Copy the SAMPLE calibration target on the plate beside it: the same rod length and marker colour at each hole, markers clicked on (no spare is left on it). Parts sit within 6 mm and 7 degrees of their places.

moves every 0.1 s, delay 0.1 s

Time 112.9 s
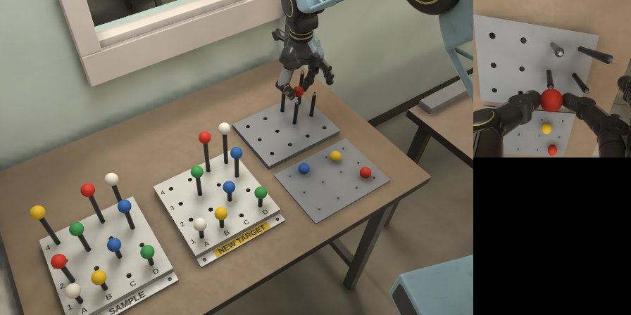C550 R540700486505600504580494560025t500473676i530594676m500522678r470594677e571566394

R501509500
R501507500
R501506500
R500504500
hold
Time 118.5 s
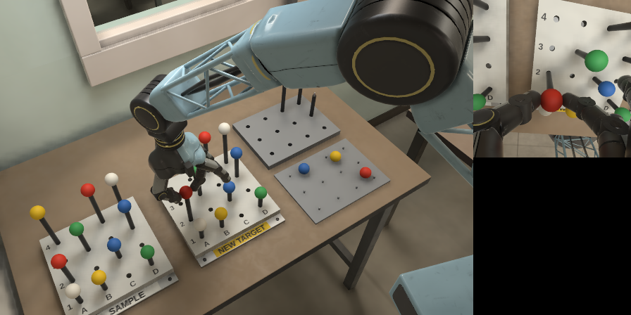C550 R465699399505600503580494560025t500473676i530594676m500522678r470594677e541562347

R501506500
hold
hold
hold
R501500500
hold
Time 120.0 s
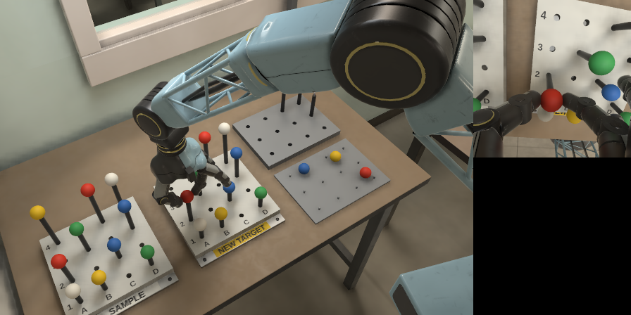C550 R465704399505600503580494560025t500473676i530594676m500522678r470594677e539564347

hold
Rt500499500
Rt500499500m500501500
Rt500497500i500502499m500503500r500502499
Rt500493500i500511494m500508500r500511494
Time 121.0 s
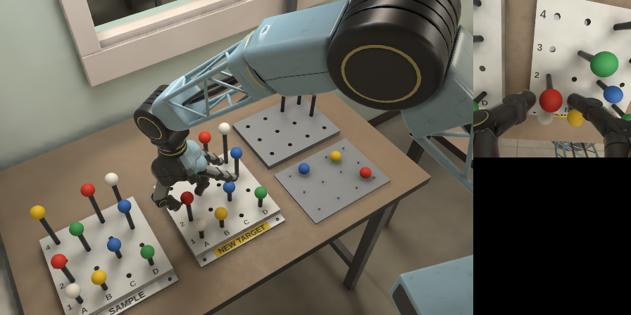C550 R465705399505600503580494560042t500466676i530619662m500531678r470615665e539565347

R501483500
R507471503r500506495
R515466508t500499500i500501499m500501500
R530475516r500505496
R543490522r500505496
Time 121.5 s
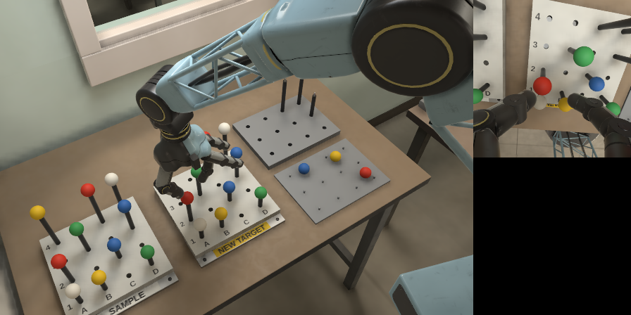C550 R470693401504600504580494560042t500466676i530624657m500532678r470619662e544559346

R549501525r500505496
R549504525r500503497
R549507525
R549509525
R549510525r500501499
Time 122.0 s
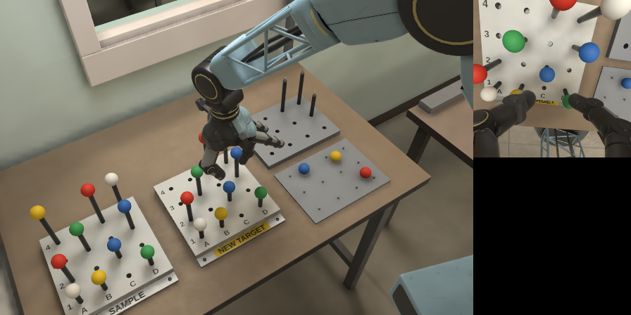C550 R495694414504600504580494560043t500466676i530624657m500532678r470624658e556550352

R548510525
R548511525
R548512525
R548513524
R547513524
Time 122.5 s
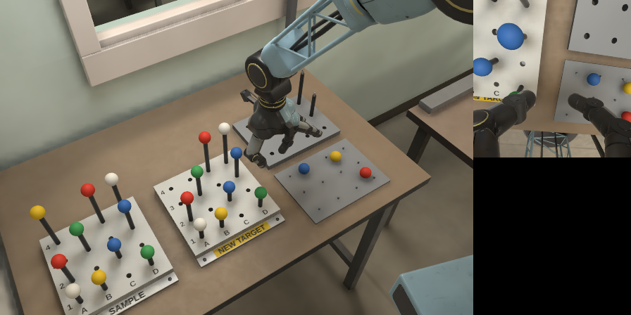C550 R520700427505600504580494560043t500466676i530624657m500532678r470624657e564548361

R547514524
R548515524
R547516524
R547516524
R546517524
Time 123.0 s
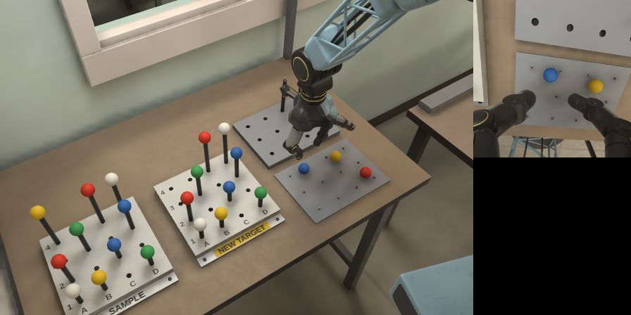C550 R545708440505600503580494560043t500466676i530624657m500532678r470624657e572549372

R544518523
R538517520
R531515515
R521510510
R512507506
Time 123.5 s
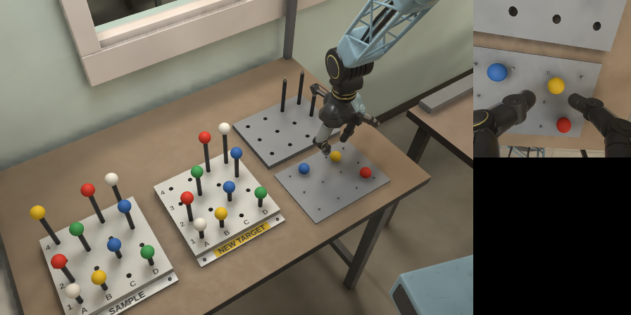C550 R565717451505600504580494560043t500466676i530624657m500532678r470624657e579553385

R505503503
hold
hold
hold
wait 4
R499505499
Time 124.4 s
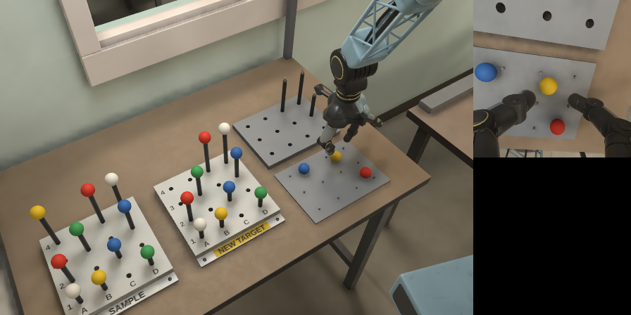C550 R567718452505600504580494560043t500466676i530624657m500532678r470624657e580554387

R499512498
R499520498
R499523499500500501500
R500521499
R500515500t500502500m500499500
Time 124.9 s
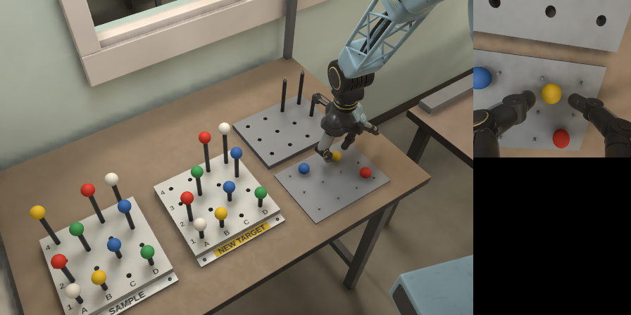C550 R566727451505600504580494560043t500466676i530624657m500532678r470624657e578558391

R500509500500500500500t500505500m500496500
R500504500m500492500
Rt500505500m500496500
Rt500505500m500496500
R500501500t500505500m500496500
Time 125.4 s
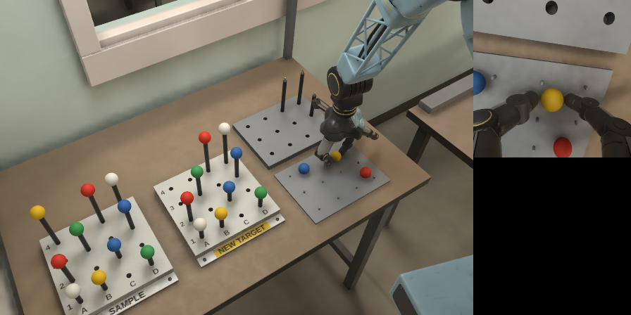C550 R566730451505600504580494560032t500471676i530624657m500526678r470624657e577561394

Rt500503499m500496499
Rt500513495i500496504m500479492r500495504
Rt500524490i500493506m500464483r500493506
R500498500t500526489i500493506m500462481r500492506
R500492500i500492506m500463482r500492506
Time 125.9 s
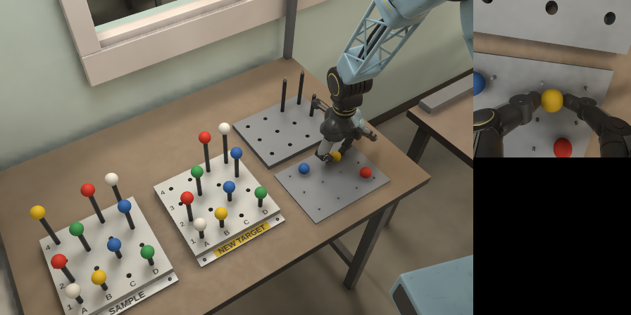C550 R566730451505600504580494560024t500475675i530620661m500522677r470619661e577561394

R500484500t500524490i500492506m500464483r500492506
R498470503t500523491i500492506m500466484r500492505
R496457507500499500500t500522491i500492505m500467485r500492505e512477480
R490452515500498500500i500492505r500492505e512479481
R485454522t500521492i500492504m500468486r500492505
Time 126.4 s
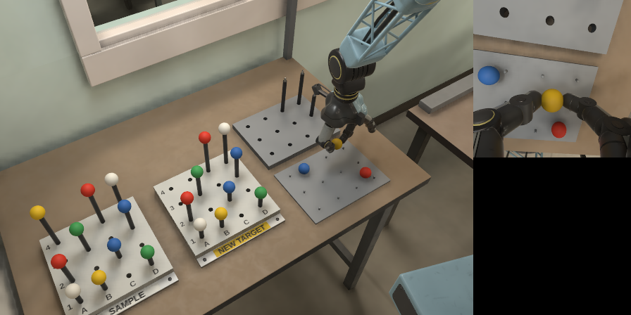C550 R565716453504600504579494560024t500475675i530608670m500522677r470607670e580554388

R480459529499498500500i500492504r500492505
R476464534i500494503r500492504
R474469538500498500500i500493503m500469486
R472474540500498500500
R471478541500498500500
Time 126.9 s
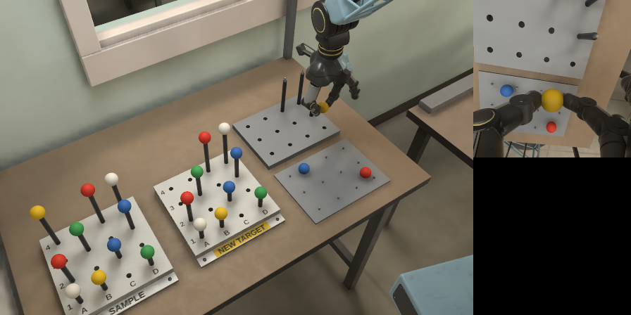C550 R553696470504600504577494563024t500475675i530597675m500523677r470596676e582551385

R471481543500498500500
R470484543500498500500
R470487542501498500500
R473491538501498500500
R478494532
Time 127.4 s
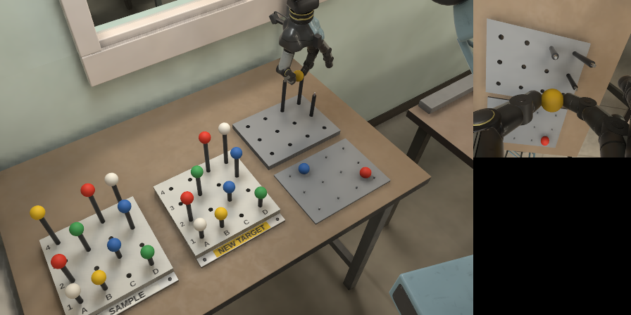C550 R538687492505600504575494566024t500475675i530595676m500523677r470596676e575562394

R485497522
R491499513
R496499506
R499500502
hold
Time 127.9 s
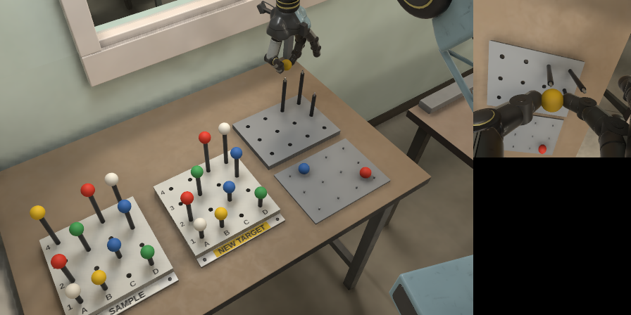C550 R532686500505600504575494566024t500475675i530595676m500523677r470596676e572571401

hold
R501505500
R501511500
R500515500
R500515499
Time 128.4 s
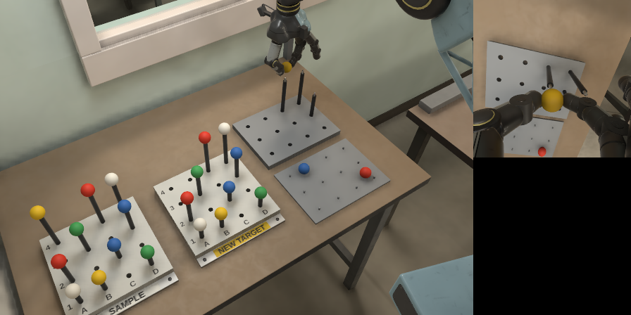C550 R532689500505600504575494566024t500475675i530595676m500523677r470596676e572572401

R500513499
R501510500
R500507500
R500506500
hold
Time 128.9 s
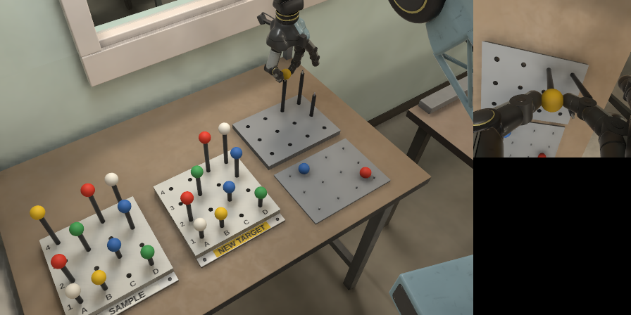C550 R532694500505600504575494566024t500475675i530595676m500523677r470596676e571574402

hold
hold
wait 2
R501504500
R501507499
R500508500
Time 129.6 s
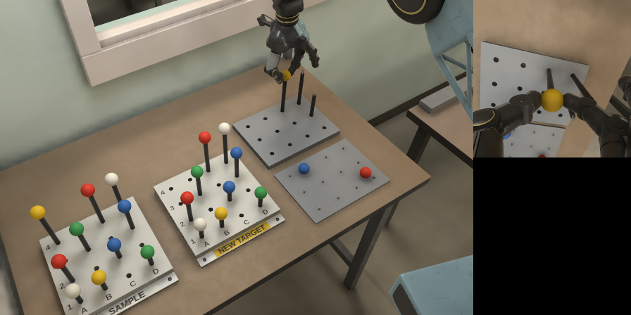C550 R532696500505600504575494566024t500475675i530595676m500523677r470596676e571575403

R499505500
hold
hold
R501497500
R501488500
R500471500500499500500
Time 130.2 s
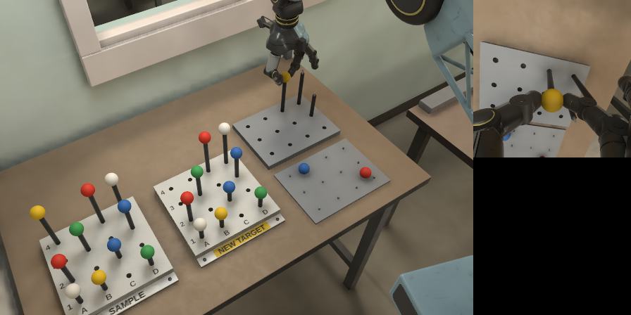C550 R532696500505600504575494566024t500475675i530595676m500523677r470596676e570575403

R498455498
R493449493500498500500
R486451487500497500500
R479455480500496500500
R474459475499495500500
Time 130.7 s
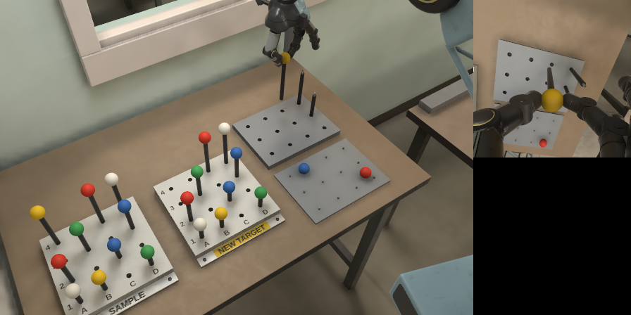C550 R529676497504600505573494568024t500475675i530595676m500523677r470596676e573566396

R470464472499495500500
R467469470499496500500
R465474467500496499500
R463477466500495500500
R463481465500495500500
